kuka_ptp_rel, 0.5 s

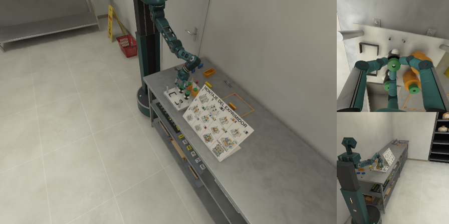R joints 4 64 40 -41 -112 -84, 637 -108 98, 1 -1 -100, 40 92 0, 29, tips 0 -21 152, 22 13 151, -18 11 152. Torso joints 645. Base. Camera 1376 -753 1005, -50 36 -79, 54 84 3

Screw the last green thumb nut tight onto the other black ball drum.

PTP_REL {A1 0.29, A2 -12.40, A3 27.15, A4 4.54, A5 13.85, A6 -40.34}
GRIP(32.6)
SET_thumb({thumb_x 0.0, thumb_y -2.7, thumb_z -0.6})
SET_index({index_x -0.6, index_y -1.2, index_z 0.0})
SET_middle({middle_x -2.7, middle_y 1.0, middle_z -0.7})
